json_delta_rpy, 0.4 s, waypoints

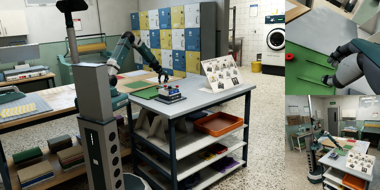R 681 -27 101, 12 26 -96, 90 -44 -1, 32, tips 15 24 124, 24 71 125, 7 70 125. Base. Camera -1038 -1169 624, 74 60 -29, 61 -79 -8

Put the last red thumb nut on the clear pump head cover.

{"arm": {"position": {"x": 68.5, "y": 99.0, "z": -35.9}, "rotation": {"roll": 0.7, "pitch": -0.6, "yaw": 8.1}, "thumb": {"thumb_x": 0.5, "thumb_y": -0.1, "thumb_z": 0.2}, "index": {"index_x": 0.0, "index_y": -0.5, "index_z": 0.0}, "middle": {"middle_x": 0.0, "middle_y": 0.1, "middle_z": 0.0}}, "base": {"forward": -0.2, "left": 0.0, "turn_left": 0.0}}
